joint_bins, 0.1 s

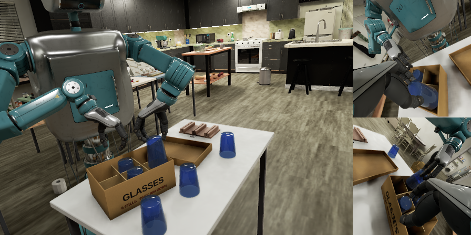R joints 54 33 -71 133 28 -85 51, 379 -40 153, 0 0 -100, 82 57 0, 51, tips 15 13 125, 21 79 125, 4 80 126. L joints 75 14 -62 64 96 -98 -87, 493 58 185, 2 1 -100, 70 71 2, 43, tips 15 -17 124, 21 -74 125, 4 -77 125. Torso joints 285. Base. Camera 1121 -294 498, -77 55 -33, 60 79 -8

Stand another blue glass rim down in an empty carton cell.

128 128 128 128 128 128 128 136 128 128 128 128 128 128 128 128 128 126 127 127 125 126 130 125 75 128 128 128 128 128 128 128 128 128 128 128 128 128
